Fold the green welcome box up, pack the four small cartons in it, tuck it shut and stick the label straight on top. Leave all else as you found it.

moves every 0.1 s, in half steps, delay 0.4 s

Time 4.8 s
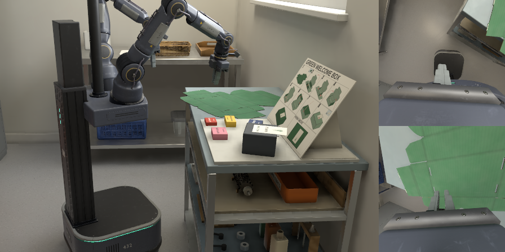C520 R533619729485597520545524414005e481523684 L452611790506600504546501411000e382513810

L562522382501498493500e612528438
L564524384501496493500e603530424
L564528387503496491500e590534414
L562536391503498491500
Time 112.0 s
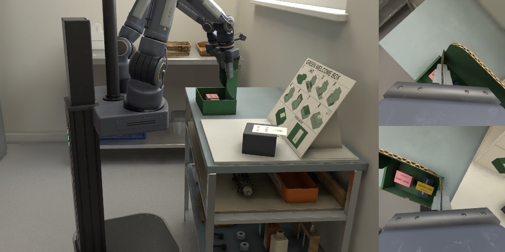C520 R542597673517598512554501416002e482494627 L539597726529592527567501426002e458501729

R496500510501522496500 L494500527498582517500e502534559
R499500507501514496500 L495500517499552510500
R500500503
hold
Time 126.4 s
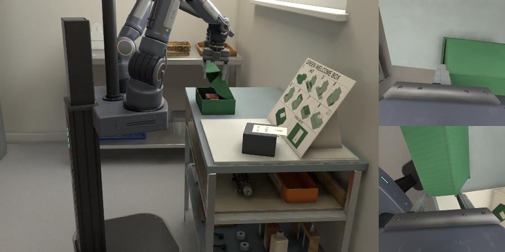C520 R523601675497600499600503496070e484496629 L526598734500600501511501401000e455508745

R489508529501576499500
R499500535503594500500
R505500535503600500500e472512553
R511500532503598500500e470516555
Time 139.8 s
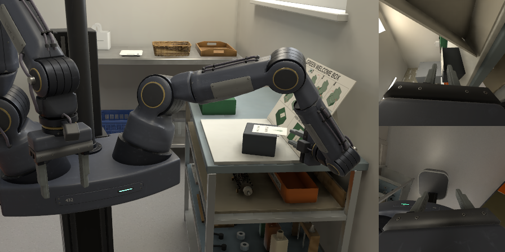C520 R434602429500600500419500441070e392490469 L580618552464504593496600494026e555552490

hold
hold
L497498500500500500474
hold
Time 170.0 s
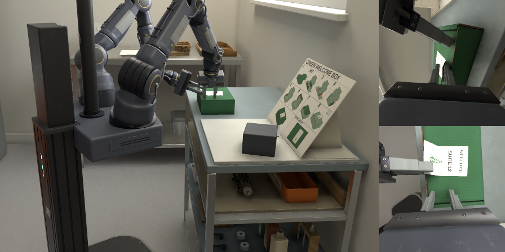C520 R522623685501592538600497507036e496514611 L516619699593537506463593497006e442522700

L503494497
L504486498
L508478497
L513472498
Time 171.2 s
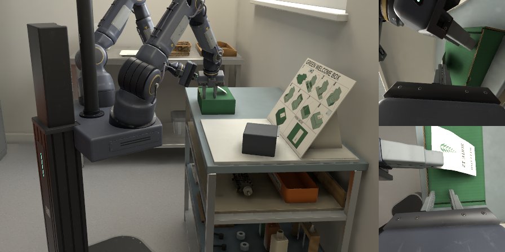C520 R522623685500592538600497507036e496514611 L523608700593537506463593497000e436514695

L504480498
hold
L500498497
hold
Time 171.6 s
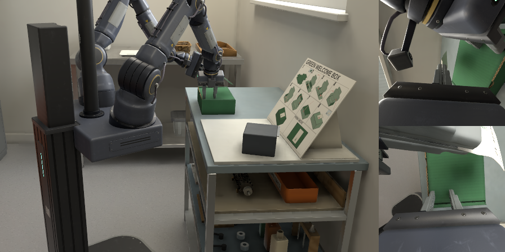C520 R522623685500592538600497507036e496514611 L530597700593537506463593497000e433510692

hold
hold
R503476497499506501500 L487518490501496490500
R507450496497512503500 L475540482505492480500e555530497
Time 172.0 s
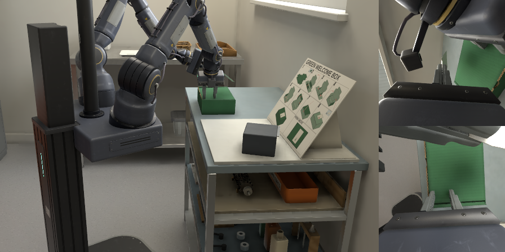C520 R522623685500592538600497507036e496514611 L531595700593537506463593497000e432509691

R511452497496522504500 L468552478506486473500
R511476494494530506500 L465556478506484470500
R510488496494534506500 L470558485505488480500
R507492496493536507500 L479556491504492490500
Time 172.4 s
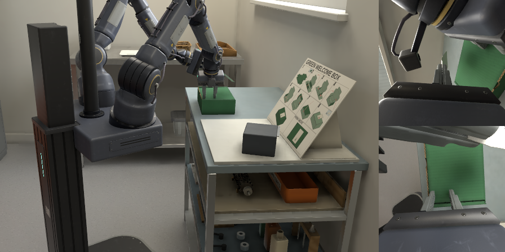C520 R522621684500593538600497505036e495514611 L530596700593535507465594497000e433510691

R508492494493536507500 L488552492503496500500
R508492494493534507500 L497546494499500507500
R508492494493534507500 L500526497499500507500
R508492494494534506500e474508525
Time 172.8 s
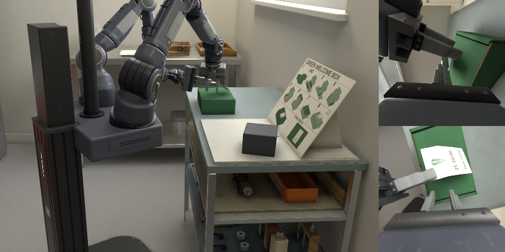C520 R525614684504594534599501484036e489511611 L523609696597517517483599499000e449523694

R508492494493536504500e474510525
R507492493493536507500e484512520
R508492494493536507500
R508492494493534507500
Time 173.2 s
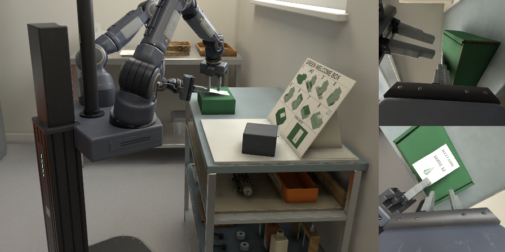C520 R527613683507596527591505459036e484511615 L522618695596519519481598499000e455531695

R506492494493534507500
R507494493493536507500
R508492494494534506500
R508492494494534506500
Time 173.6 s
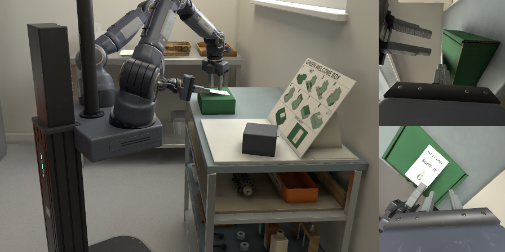C520 R529611682508598520576507435036e480513620 L522618695596519519481598499000e454530695

R507492493493534507500
R506492494493534507500
R507492493493536507500
R507490496493534507500
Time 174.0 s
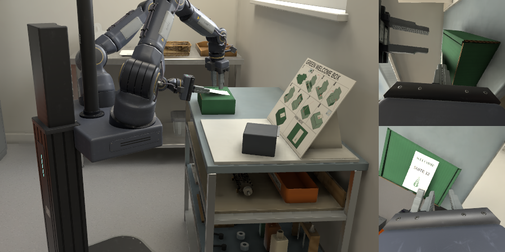C520 R530610681507599513556506417036e478516623 L522618695596519519481598499000e454530695

R507490496494534506500
R506490503494532506500
R503490520496526504500
R501490534497516503500
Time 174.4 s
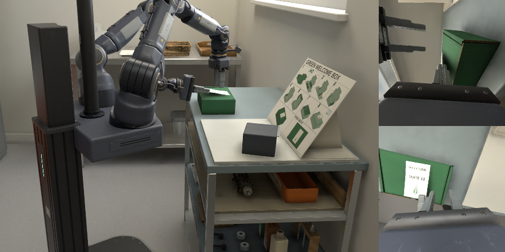C520 R532608680504600506531504405036e478519626 L522618695596519519481598499000e454530695

R499492524
R499496507
hold
hold
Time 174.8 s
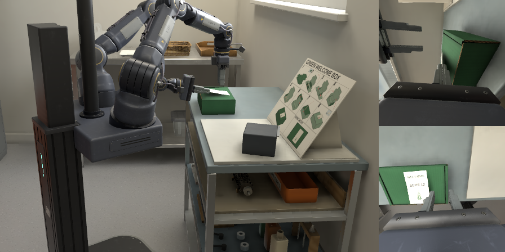C520 R534606682501600501508501400036e480523629 L522618695596519519481598499000e454530695

hold
R508514524 L496500496500506500500
R517532549 L494500494500510500500
R521544565
R523546563 L497498497
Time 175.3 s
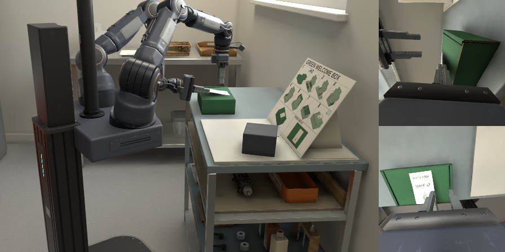C520 R534605686500600500506500400036e481526631 L522618695596519519481598499000e454530695

R517552543
R509552520
R503540506
R500528500
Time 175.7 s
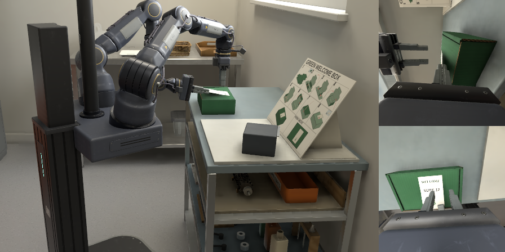C520 R537611695500600500506500400036e486538636 L521618695597519515480598500000e453530696

R499512499
hold
hold
L500500497500500500510
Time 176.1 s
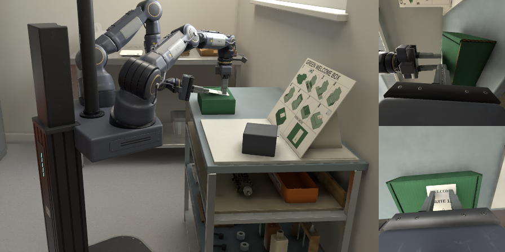C520 R539622702500600500506500400036e492552639 L521618694597519515480598500000e453530696

Le506502494
hold
hold
hold
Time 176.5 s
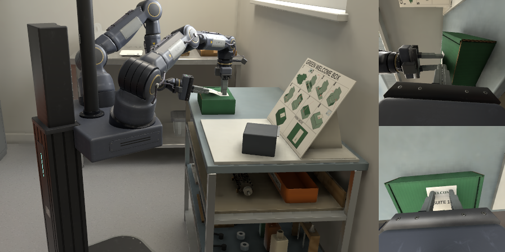C520 R540623702501600500506500400036e492553639 L521618694597519515480598500000e453530696

hold
hold
hold
hold
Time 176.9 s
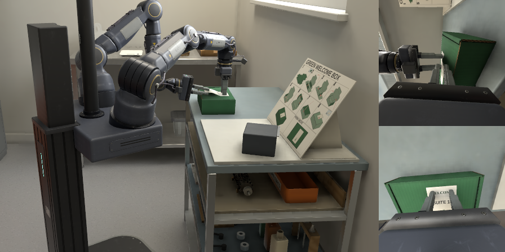C520 R540623702501600500506500400036e492553639 L521619694597519515481598500010e454530696

L490496496
L480494495
L472492495
L466490498
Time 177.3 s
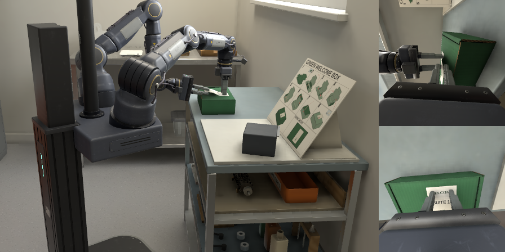C520 R540623702501600500506500400036e492553639 L521619694597519515481598500010e454530696

L461482507
L458472518
L471464542e456466508
L486462564e452464507
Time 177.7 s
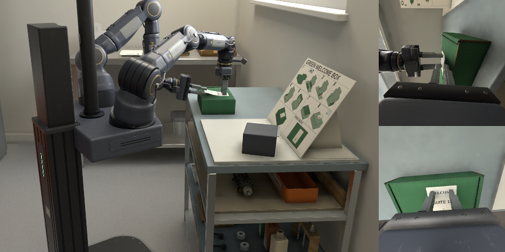C520 R540623702500600500506500400036e492553639 L518618694597519515480598500010e453529696

L493460571e449466507
L492460572
L493464562
L493472548
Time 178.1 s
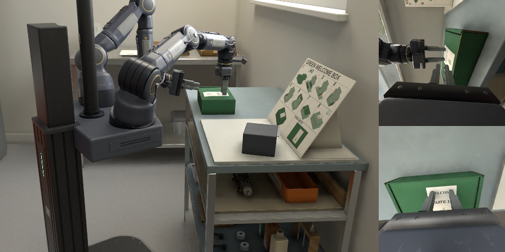C520 R540623702501600500506500400036e493553639 L510612699597519515480598500010e445524698

L496484524
L499494507
hold
L500498497
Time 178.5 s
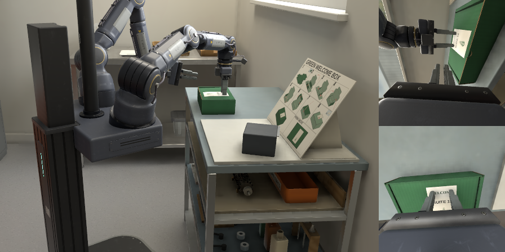C520 R540623702501600500506500400036e493553639 L508604714597519515480598500010e434517700

hold
hold
L501498496
hold
L501498496
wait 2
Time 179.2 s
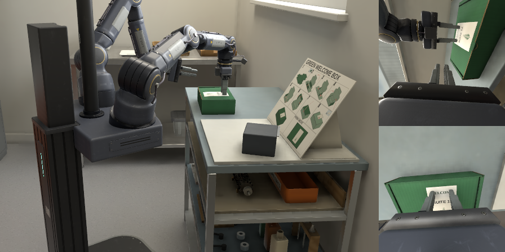C520 R540623702501600500506500400036e493553639 L508602718597519515480598500010e432515700

hold
R497496497 L487488526501500499526
R491484497 L476478554
R473484496500502500500 L472476562500500500500
R456494494 L474478550
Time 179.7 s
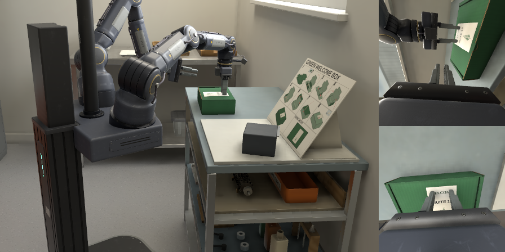C520 R540623702501600500506500400036e493553639 L508602717597519515480598500010e432515700

R464510494 L484486529
R484520496e485504507 L495494509
R498516496 L501498499
R498506496
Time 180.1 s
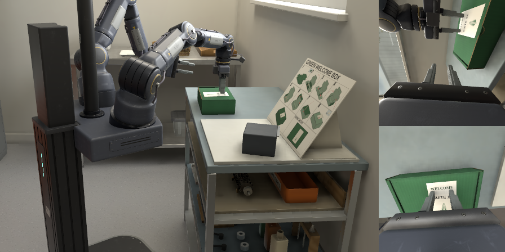C520 R536621702500600500505500400036e490549639 L503598728597519515481598500035e426514701

R498496496
R493486496
R476484496
R462492494
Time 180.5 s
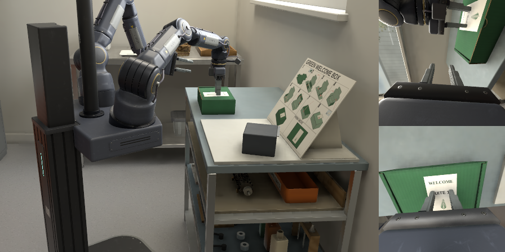C520 R532623701501600500505500400036e485547641 L502597731597519515481598500036e424513702

R470510497
R487520496
R497516497
R498506496
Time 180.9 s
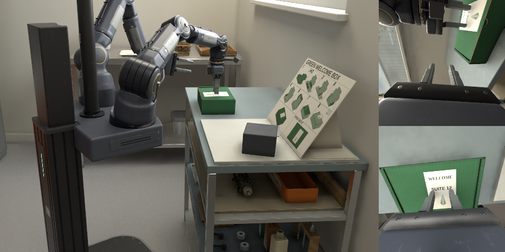C520 R529621701500600500505500400036e483544640 L502597731597519515481598500036e424513702

R497496497
R493486496
R477484495
R462492494
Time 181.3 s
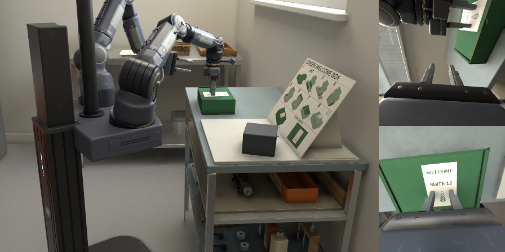C520 R526623701501600500505500400036e480542641 L502597731597519515481598500036e424513702

R469510495
R489520497
R497516497
R500502497
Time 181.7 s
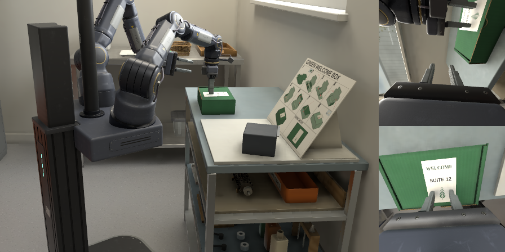C520 R523621701500600500505500400036e479540640 L502597731597519515481598500036e424513702

R500476494
R504446487
R512430467
R518432446e494446469
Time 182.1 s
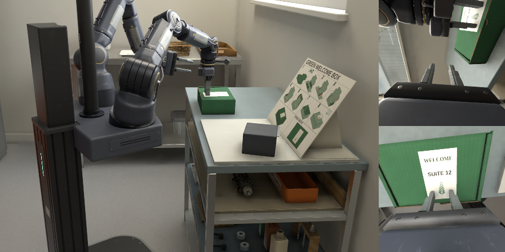C520 R520623701501600500505500400036e476539641 L502597731597519515481598500036e424513702

R524436434e495444465
R524440431e498446462
R521450440
R514462453
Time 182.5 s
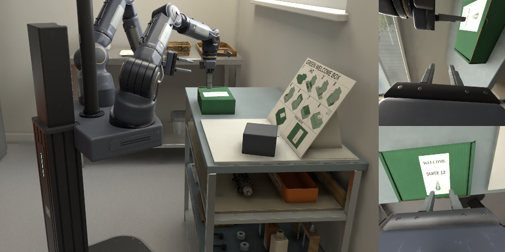C520 R522613696500600500505500400036e475533637 L502597731597519515481598500036e424513702

R508478472
R503492489
hold
hold
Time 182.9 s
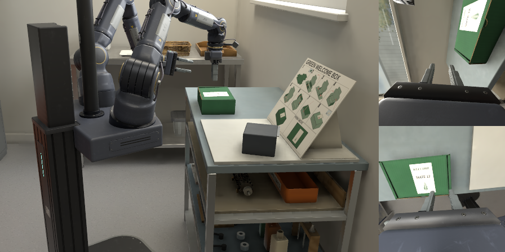C520 R527601683500600500505500400036e474521629 L502597731597519515481598500036e424513702

R500498497
hold
hold
hold
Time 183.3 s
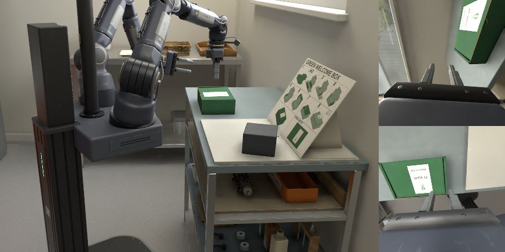C520 R528599681500600500505500400036e474518627 L502597731597519515481598500036e424513702

hold
hold
hold
hold
